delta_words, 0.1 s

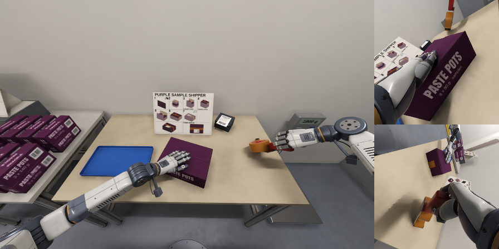R 463 490 375, -5 88 47, -99 1 -12, 16, tips 14 35 123, 22 65 125, 5 68 126, -13 61 122, -28 63 109. L -57 630 319, 25 95 20, -73 32 -61, 30, tips 55 -104 74, 27 -143 98, 5 -154 101, -18 -145 97, -40 -123 85. Base. Head 0 43. Camera 689, 0 68 73, 100 0 0

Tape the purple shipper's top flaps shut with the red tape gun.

R left 1 up 24 away 12 tipnear 5 close 15t506530486i499481493m500485494r500500500l500500500 L left 1 down 7 near 2 tipnear 1 tipleft 2 close 15t501500499i500504504m501507508r500500500l500501501 B500500500 E501500
